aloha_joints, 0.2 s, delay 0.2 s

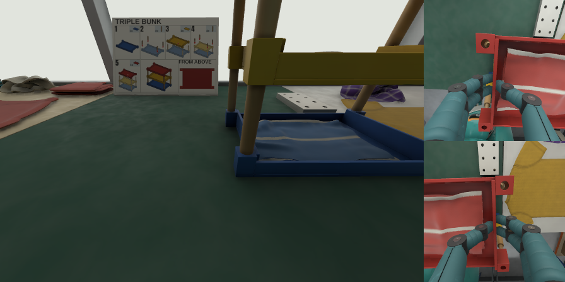R joints 154 92 -104 105 -60 101 -49, 433 -313 295, -1 0 -100, 3 -100 0, 0, tips 0 -8 145, 12 9 146, -12 8 146. L joints 141 35 -75 83 -62 99 -7, 430 -59 294, 0 0 -100, 1 -100 0, 0, tips 0 8 145, 12 -8 146, -12 -8 146. Torso joints 399. Base. Head 0 32. Camera 187 0 147, 85 0 -53, 0 -100 0
[2.459, 0.610, -1.309, 1.445, -1.085, 1.729, -0.129, 0.00, 0.000, 0.008, 0.145, 0.012, -0.008, 0.146, -0.012, -0.008, 0.146, 2.685, 1.601, -1.812, 1.838, -1.053, 1.764, -0.849, 0.00, 0.000, -0.008, 0.145, 0.012, 0.009, 0.146, -0.012, 0.008, 0.146, 0.399, 0.000, 0.000, 0.000, 0.001, 0.558]

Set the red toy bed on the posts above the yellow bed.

[2.453, 0.614, -1.310, 1.456, -1.090, 1.718, -0.122, 0.00, 0.000, -0.012, 0.134, 0.012, 0.007, 0.139, -0.012, 0.007, 0.139, 2.679, 1.608, -1.811, 1.848, -1.057, 1.747, -0.848, 0.00, 0.000, 0.011, 0.134, 0.012, -0.007, 0.138, -0.012, -0.008, 0.139, 0.399, 0.000, 0.000, 0.000, 0.001, 0.557]
